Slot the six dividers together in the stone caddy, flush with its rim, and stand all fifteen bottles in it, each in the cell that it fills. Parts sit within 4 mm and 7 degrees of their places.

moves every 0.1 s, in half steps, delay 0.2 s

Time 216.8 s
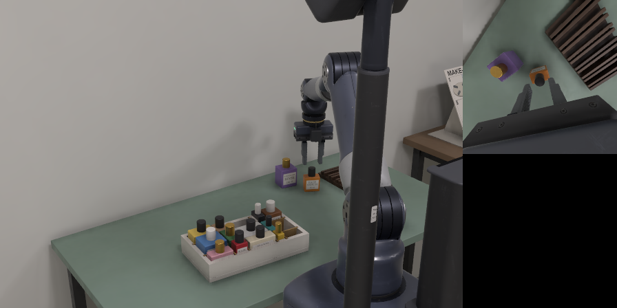C523 R559703698500600500599500510037e566609621

R500500497
R501510499
R501520499
R501530499
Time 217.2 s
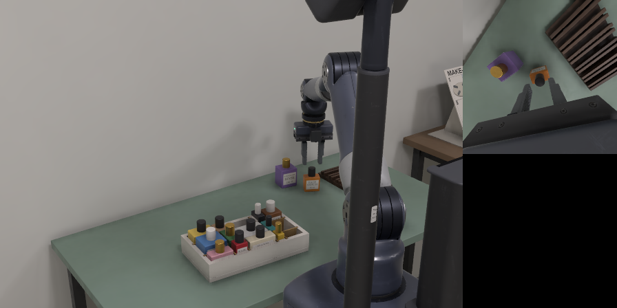C523 R559704698500600500599500510037e566609622

R500534500
R500528500
R500518497
hold
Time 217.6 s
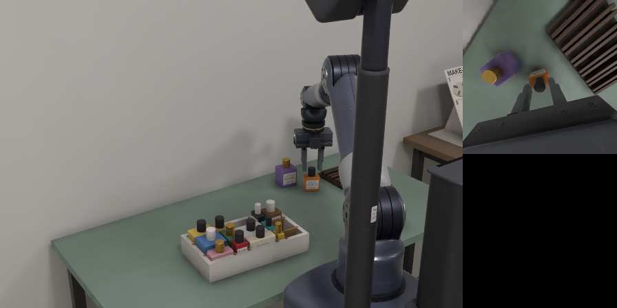C523 R559711698500600500599500510037e566612624

hold
R501498499500500500463
hold
hold
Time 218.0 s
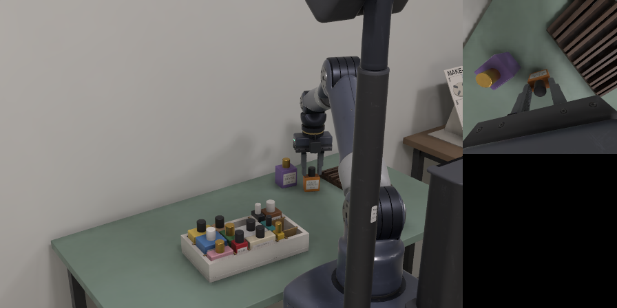C523 R559712698500600500599500510037e565613624

hold
hold
hold
hold
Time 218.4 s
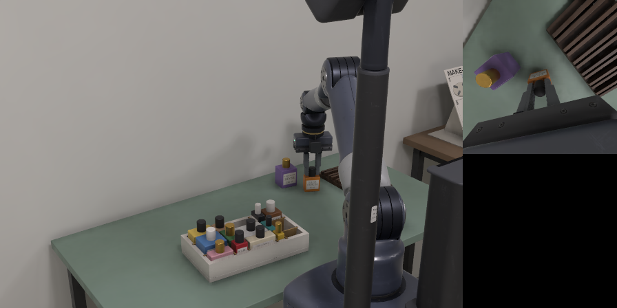C523 R559712698500600500599500510022e565613624

hold
R500498497
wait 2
R500496497
R501484496
R501468493
R495450472500496500500
R487440446500492500500
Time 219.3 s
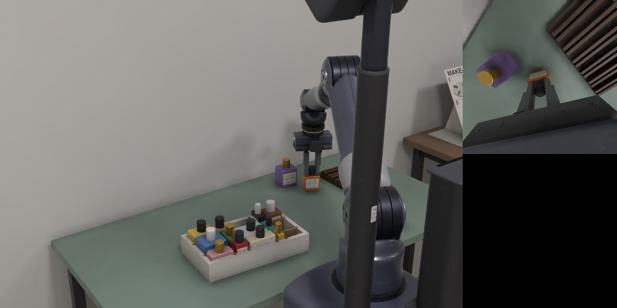C523 R559708697500600500599500510022e566611623

R481440419500490500500
R477450399500488500500
R473462388500486500500
R473470383499486499500
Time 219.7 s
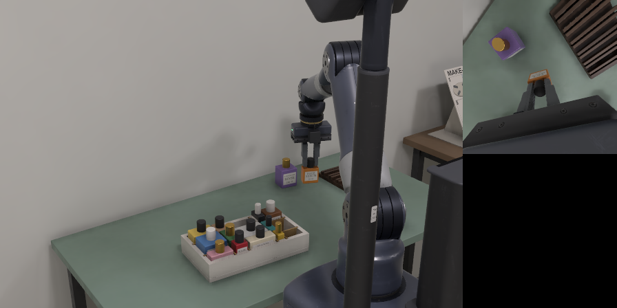C523 R555697681500600500598500518022e564596608

R471478381497484500500
R471482381499484501500
R473486383499486501500
R473490383499486499500
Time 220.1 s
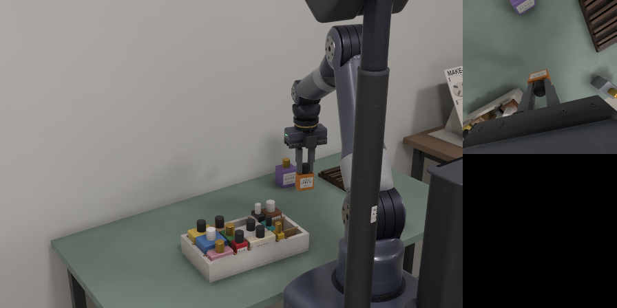C523 R548692656500600500596500529022e564584588

R473494383499484499500
R473496383499484501500
R473500388499486501500
R475506392497486500500
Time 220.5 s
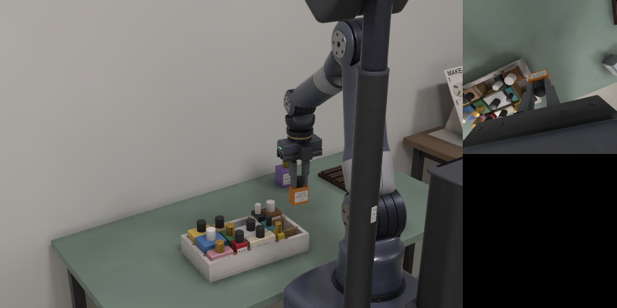C523 R540690627500600500591499541022e565578570

R481514416497488500500
R486522437499492501500
R492524466
R498520487
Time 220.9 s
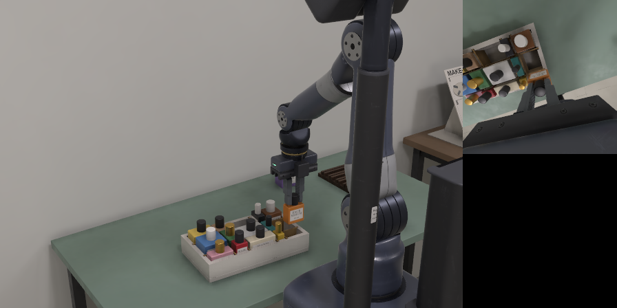C523 R536694610501600500588500548022e568576559

R500512497
hold
hold
hold
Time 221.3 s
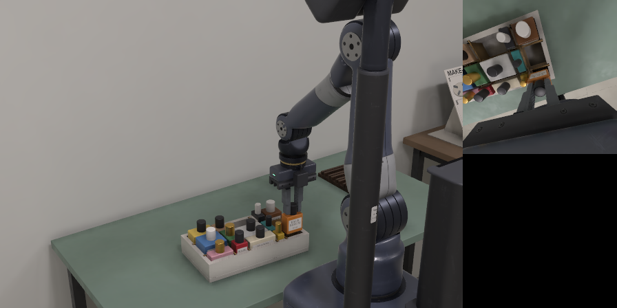C523 R535696610500600500588500548022e567576561

hold
R500500503
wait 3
R501502501
R500506503
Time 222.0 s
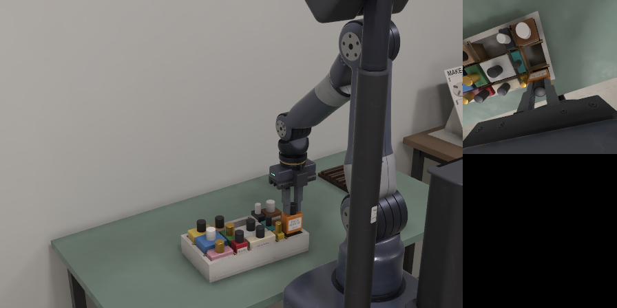C523 R535697610500600500588500548022e567577561

R501510501
R501510501503500500500
R501510501
R500510500500500500500
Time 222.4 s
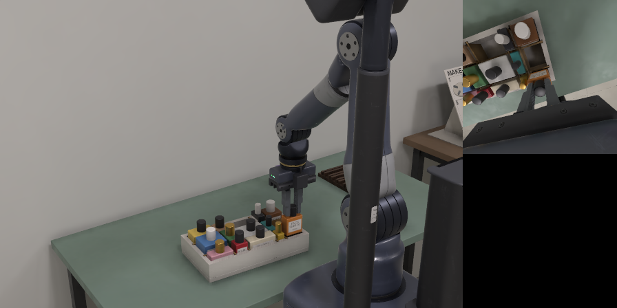C523 R535699610500600501588499548022e566577563

R500510500
R501510501
R503510500
R501510499
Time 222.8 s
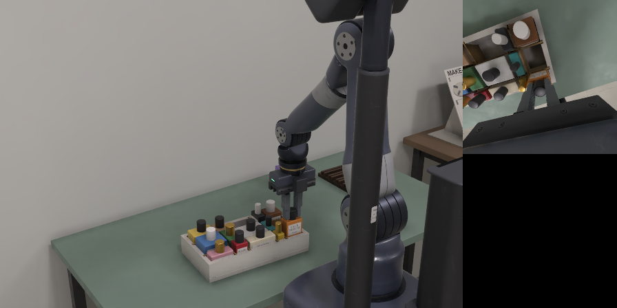C523 R535701610500600500588499548022e564577565

R500510500
R500510500
R503510500
R503510500
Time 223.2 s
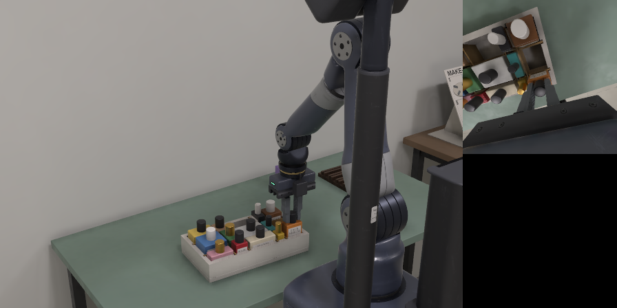C523 R535704610500600500588499548022e563578567

R500510500
R500510500
R500510500
R501510501
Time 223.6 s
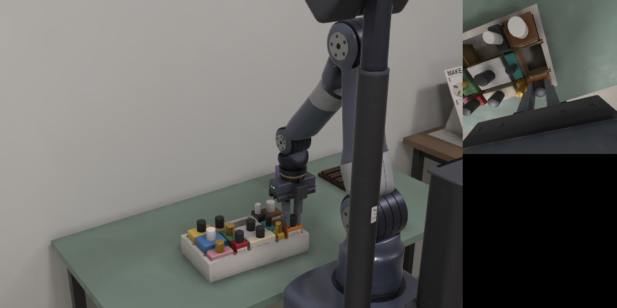C523 R535706610500600500588499548022e562578569

R501510501
R500508500
R500506500
hold
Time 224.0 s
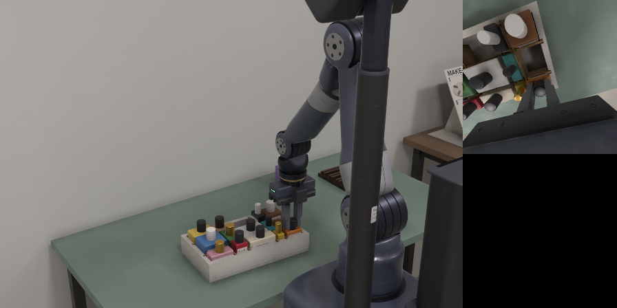C523 R535708610500600500588500548022e560579571

R503502500
hold
hold
R500500500
hold
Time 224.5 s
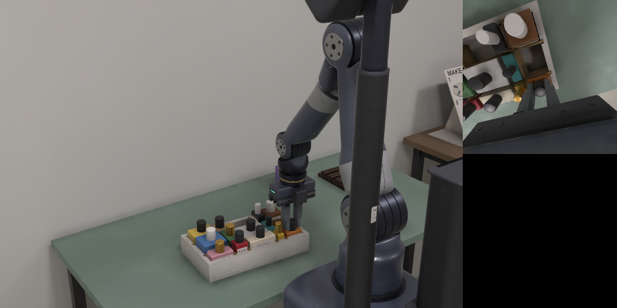C523 R535709610500600500588500548022e560579571

hold
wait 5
R500500500500500500510
R500500500500500500507
hold
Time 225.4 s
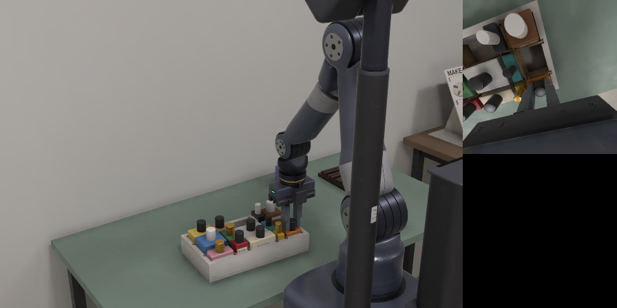C523 R535709610500600500588500548024e560579571

hold
R503496500
R503486500
R501474501
R502462507
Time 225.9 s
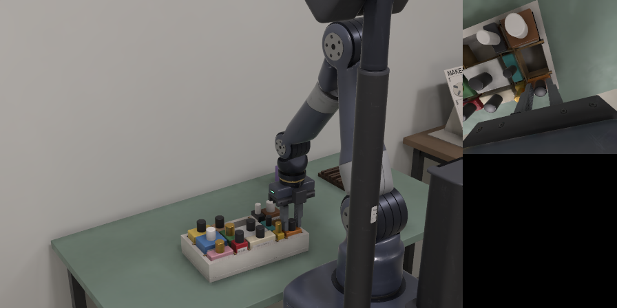C523 R535708610500600500588499548029e561579570

R503458521
R503464551500502500500
R504472581500502500509
R503480602500502500500
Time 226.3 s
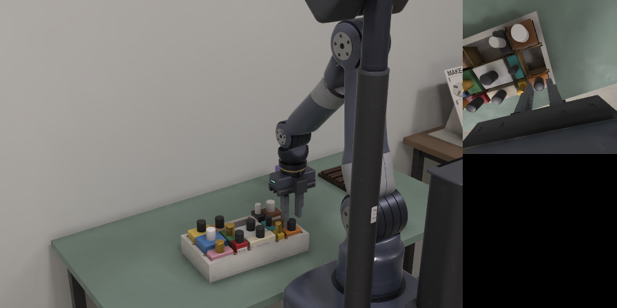C523 R536700614500600501588500548029e564578567

R503484612500502500500
R503488620500504500500
R505490619
R505492619501504499500
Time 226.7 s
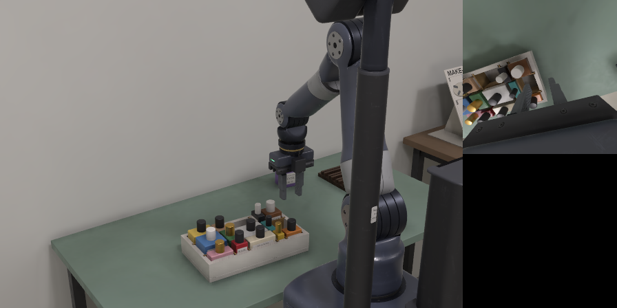C523 R537695637500600500589500546038e561581581

R503496617
R503498617500502500500
R505500619500502500500
R506502617501504501500
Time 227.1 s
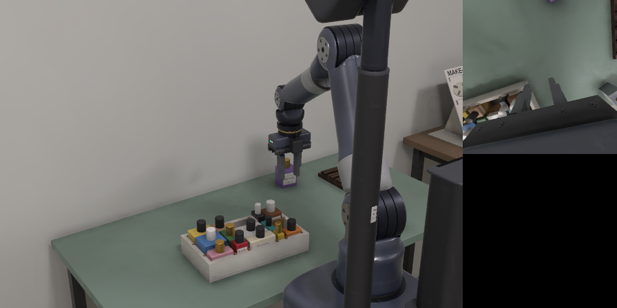C523 R538694667500600499590500544038e558590598

R504506616
R503508615501502499500
R502512606501502499500
R503514588
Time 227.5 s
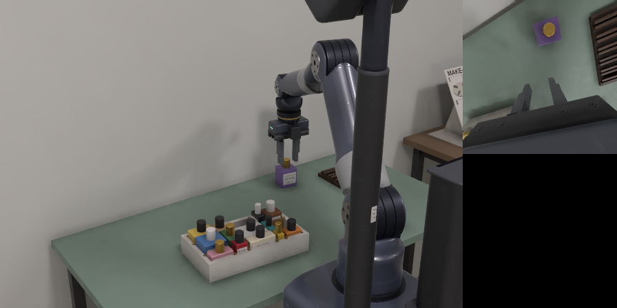C523 R540695689500600499591500542038e557605616

R503516566501502501500
R500514540
R501512520
hold
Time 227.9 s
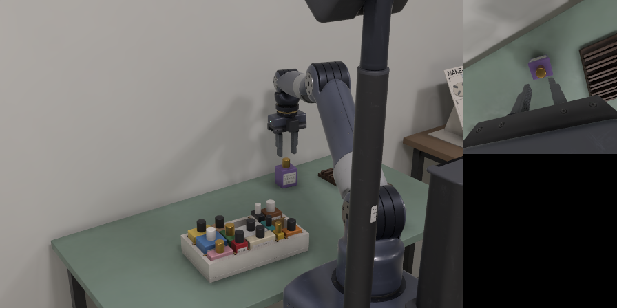C523 R540699707500600499591500541038e556620628

hold
R500498500
hold
hold
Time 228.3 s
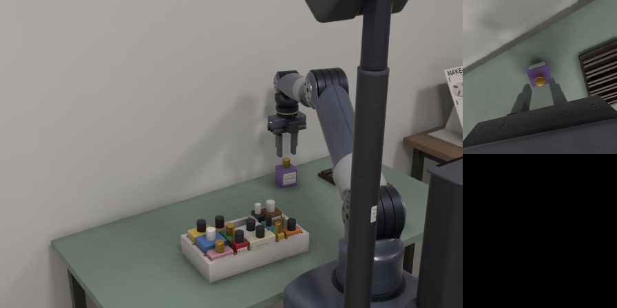C523 R541700709500600499591500541038e556621628

hold
hold
R501498496
R501496496
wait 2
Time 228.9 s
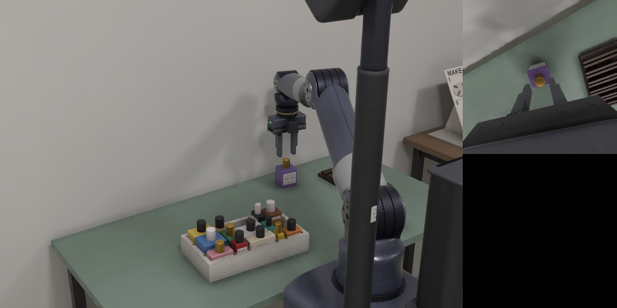C523 R540700709500600499591500541038e556621628

R500500497
R501508499
R501518499
R501530499
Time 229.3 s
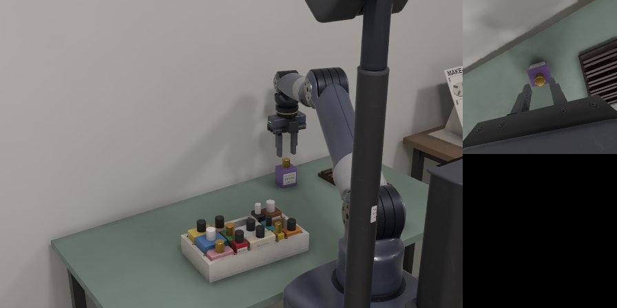C523 R540700709500600499591500541038e556621628

R501534499
R501528499
R500520497
hold
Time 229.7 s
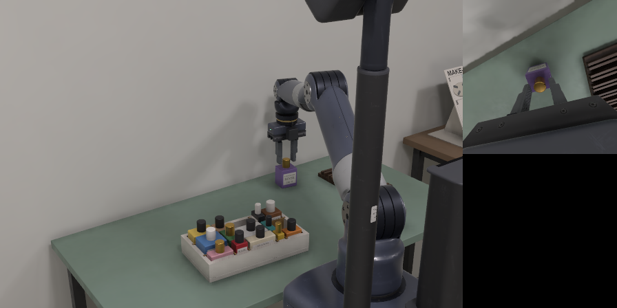C523 R541707709500600499591500541038e556623630

hold
R501498499500500500462
hold
hold
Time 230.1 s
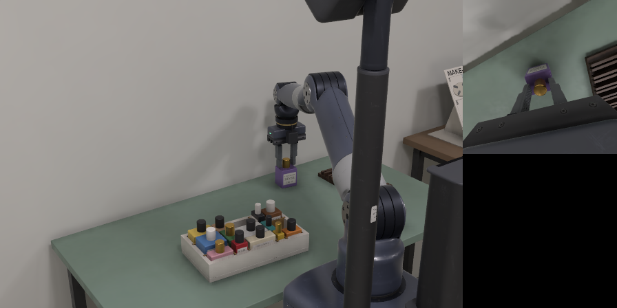C523 R540709709500600499591500541032e556624630

hold
hold
hold
R501482499
R501464496500502500500
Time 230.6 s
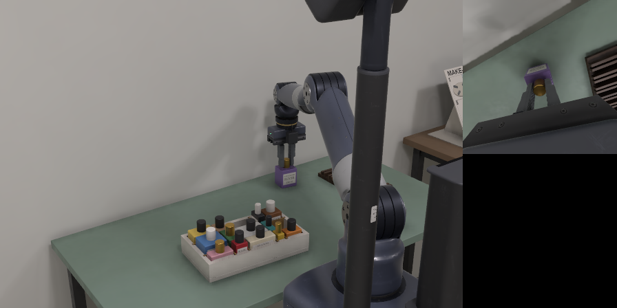C523 R540709708500600499591500541023e556624630

R499436480501510499500
R497418458500518500500
R494410431501532501500
R491422407500544500500
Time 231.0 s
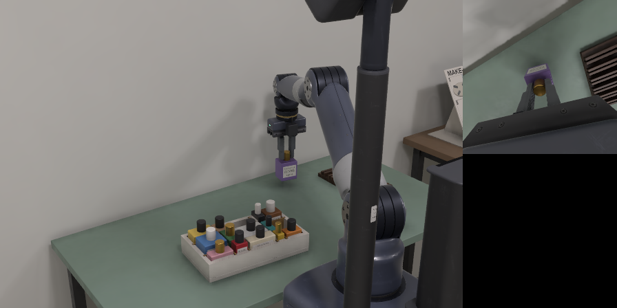C523 R540697704500600500594500534023e556615624

R489436392500550500500
R490450387500552500500
R490460382497556500500
R489466376497558500500
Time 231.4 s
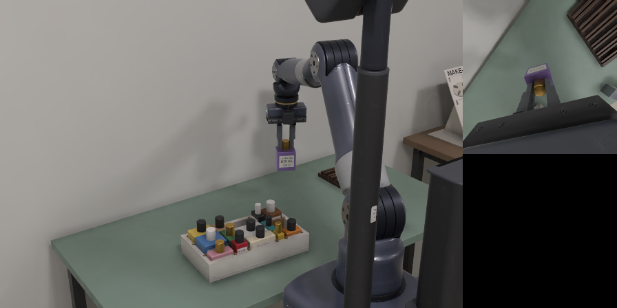C523 R537683682500600501600500498023e558595605

R488476377499558501500
R489482376500560500500
R491488374500560500500
R489494376499558501500
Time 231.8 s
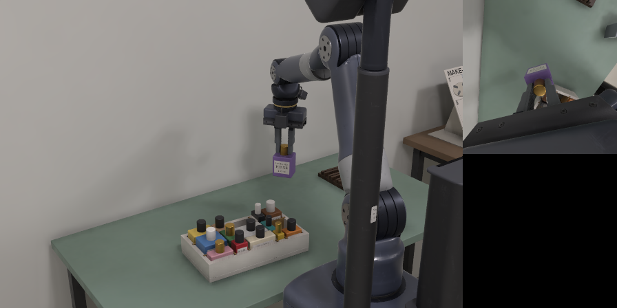C523 R534677652500600501586500450023e561582583

R488504377497558500500
R490516384497556500500
R493530408499544501500
R493540435499532501500
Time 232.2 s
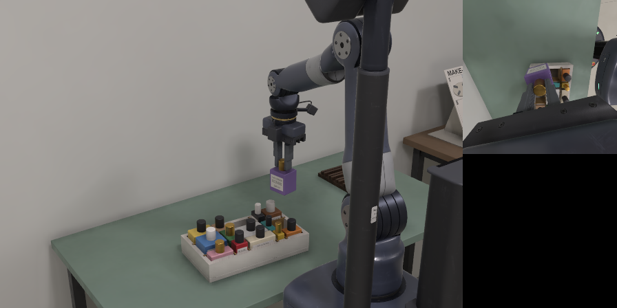C523 R531678629500600500561500421023e566577565

R496552465
R501556490500504500500
R500544500500502500500
R500528500
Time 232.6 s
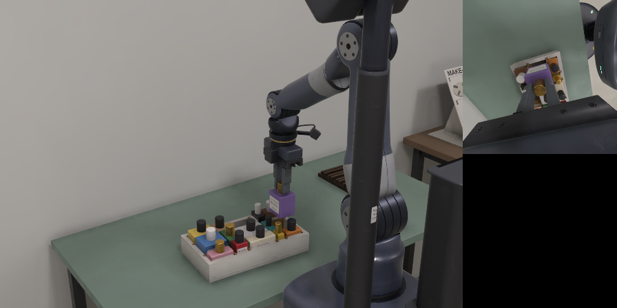C523 R530689620500600500549500413023e565577564

R503514500
hold
hold
hold
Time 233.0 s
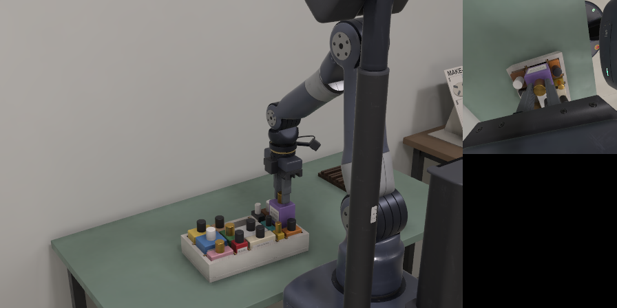C523 R530693620500600500548500412023e563578567

R500498500
hold
R500500503
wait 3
R500500500
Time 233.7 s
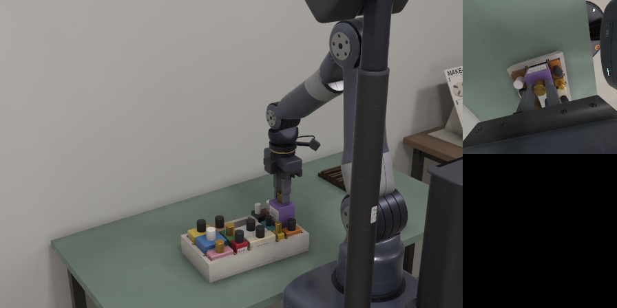C523 R530694620500600500548500413023e563578567

R501504501
R501508501499498501500
R503510500
R501510499500500500500
R500508500
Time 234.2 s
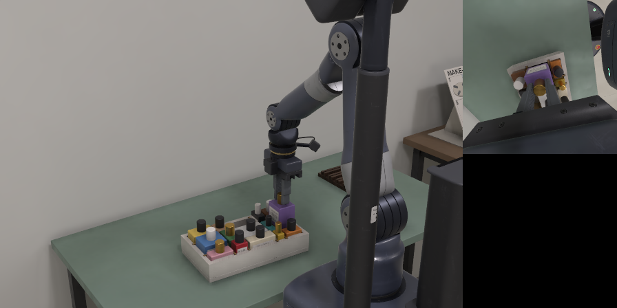C523 R530695621499600499549500413023e562578569

R501508501
R503510500
R501510499
R501510499
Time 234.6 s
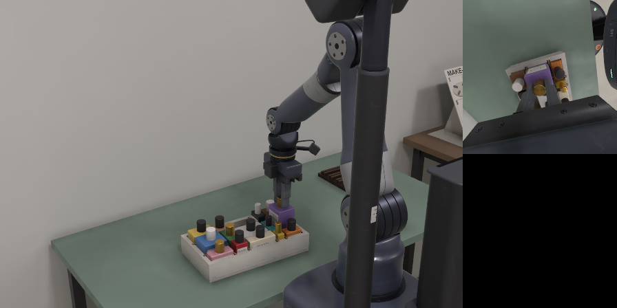C523 R530698621499600499549500413023e561579570

R501510499
R501510501
R501510501
R500510500
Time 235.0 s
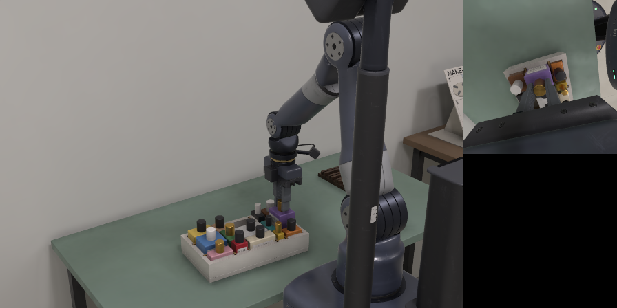C523 R530700620499600499549500413023e560579572

R501510499
R501510499
R501508501
R500508500
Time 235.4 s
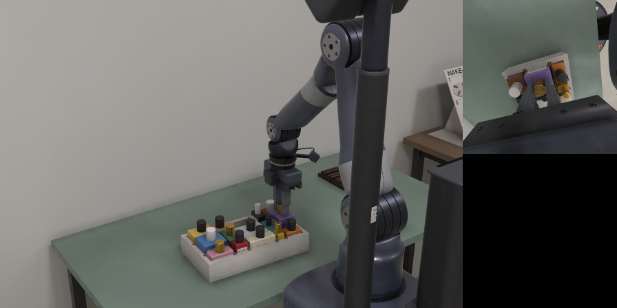C523 R530703620499600499549500413023e559580574

R500510500
R501508499
R503504500
hold
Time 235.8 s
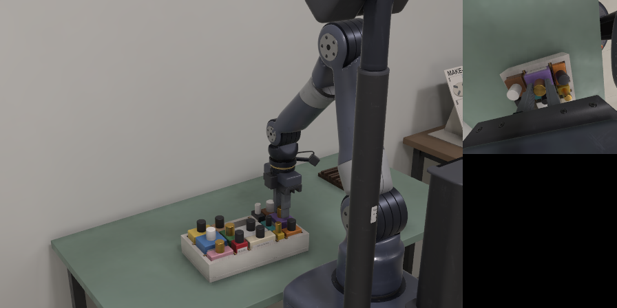C523 R530705621499600499549500413023e558580576

hold
R500502500500500500510
R500502500500500500506
hold
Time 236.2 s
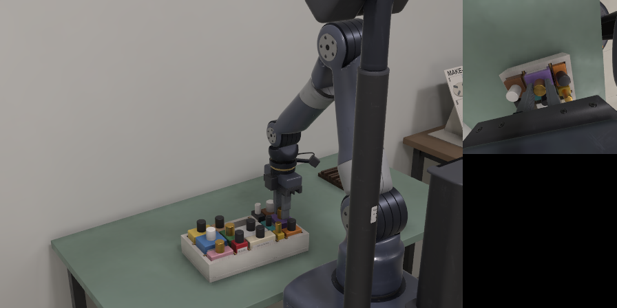C523 R530705621499600500549500413026e558580576

R503492500
R503478500
R504466501
R509458502
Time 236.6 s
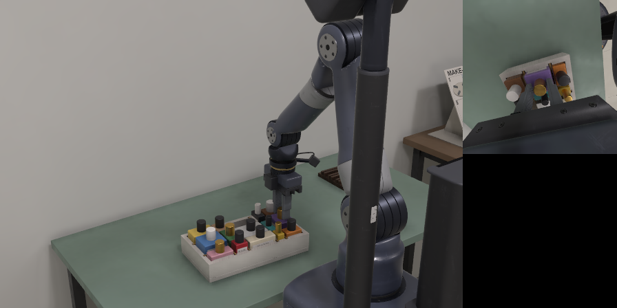C523 R530703621499600500549500413029e559580574

R532460509500494500500
R561468519500488500508
R588478527500486500500
R604484533499482499500
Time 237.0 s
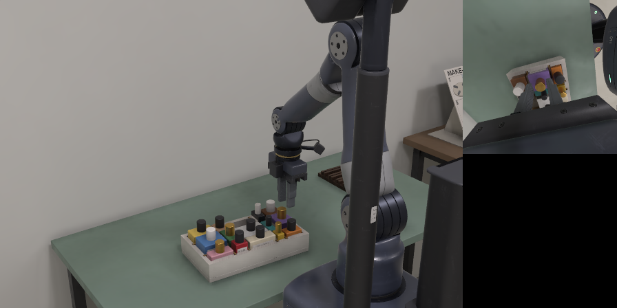C523 R537695623499600500553500415029e565578568

R610490536500480497500
R610496536501480499500
R611502534501480499500
R613506536500482497500
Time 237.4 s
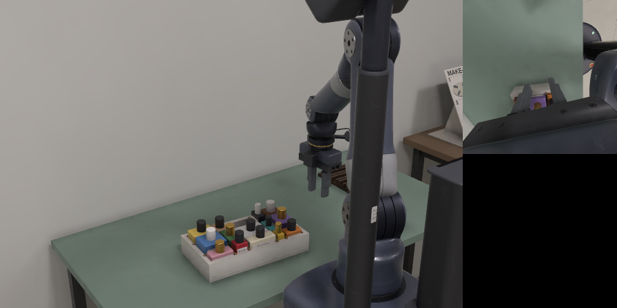C523 R560693630499600499564500424037e571577568

R614508537500482497500
R614510537501480499500
R610516536501480499500
R603522535500482497500
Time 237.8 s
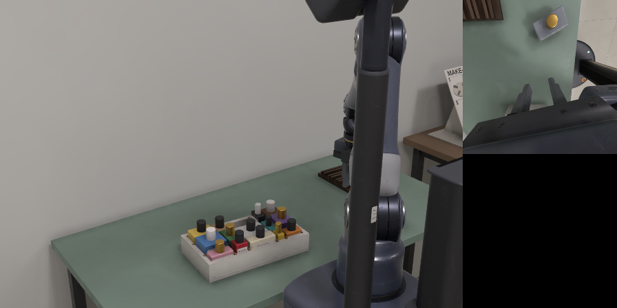C523 R585694637499600499575500434037e577579575

R588526530500484497500
R568526523501488499500
R548526515501492499500
R526522507
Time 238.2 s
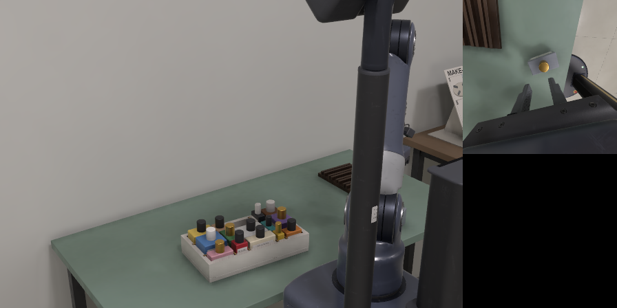C523 R605699643499600499582500443037e584583585

R509514502501498499500
hold
hold
R500502500
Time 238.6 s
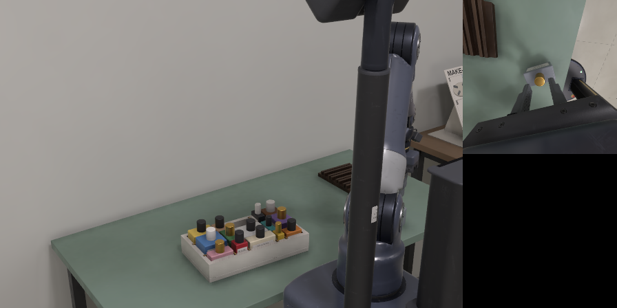C523 R608703644500600500583500445037e587584588

R500510500
R500520500
R500530500
R500536500
